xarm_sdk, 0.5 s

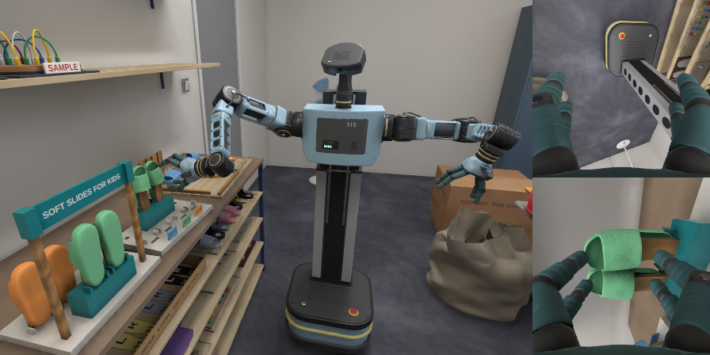R 450 -585 200, -11 -96 -26, -6 27 -96, 67, tips 19 -42 131, 19 42 131, -19 41 131, -19 -42 131. L 242 414 137, -13 -37 -92, 6 -93 36, 112, tips 19 66 131, 19 -66 131, -19 -66 131, -19 66 131. Base. Camera 1381 15 594, -90 -23 -37, -24 97 -2
right.set_servo_cartesian([450.3, -584.8, 200.4, -105.0, -5.2, 174.8])
right.set_gripper_position(512)
right.move_thumb(18.6, -41.9, 131.1)
right.move_index(18.6, 41.6, 131.2)
right.move_middle(-18.6, 41.5, 131.0)
right.move_ring(-18.6, -42.2, 131.1)
left.set_servo_cartesian([242.3, 413.5, 137.5, 158.6, 8.6, 0.6])
left.set_gripper_position(850)
left.move_thumb(18.6, 66.1, 131.0)
left.move_index(18.6, -66.1, 131.0)
left.move_middle(-18.6, -66.1, 131.0)
left.move_ring(-18.6, 66.1, 131.0)
base.move(0.0, 0.0, 0.0)

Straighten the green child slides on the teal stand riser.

right.set_servo_cartesian([442.8, -616.8, 191.6, -104.5, -5.3, 177.2])
right.set_gripper_position(516)
right.move_thumb(18.6, -41.6, 131.0)
right.move_index(18.6, 41.9, 131.2)
right.move_middle(-18.6, 41.8, 131.0)
right.move_ring(-18.6, -42.5, 131.1)
left.set_servo_cartesian([242.3, 413.0, 137.7, 158.6, 8.5, 0.6])
base.move(0.0, -0.2, 0.0)
